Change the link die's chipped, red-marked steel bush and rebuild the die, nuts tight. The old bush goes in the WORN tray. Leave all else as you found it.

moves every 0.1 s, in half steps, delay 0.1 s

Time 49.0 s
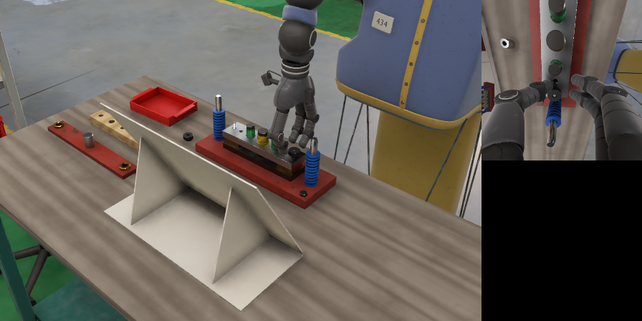C535 R528672514500600500568500573032t500472677i515526678m485526678e460541585

R506498500
R515498495
R527498489
R535498483
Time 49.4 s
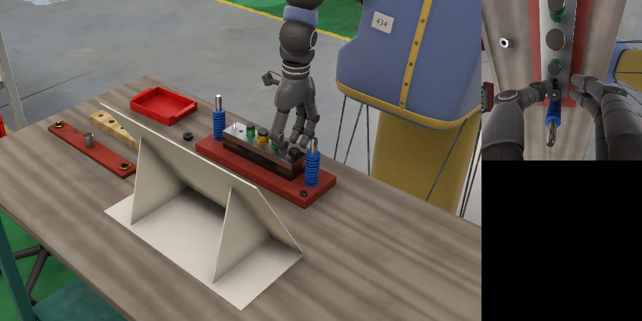C535 R529672513500600500569500573035t500469677i515526678m485526678e461541582

R539498482t500506498
R538500483t500511498
R528498485t500514497
R489498476t500515497e497506500
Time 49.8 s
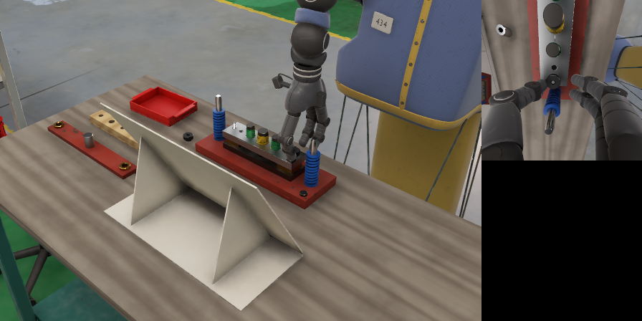C535 R535671509499600500568501573041t500463678i515526678m485526678e463541577

R450498469t500512497e486508520
R436498489t500505499e477508539
R450498519t500497501
R489498541t500495502
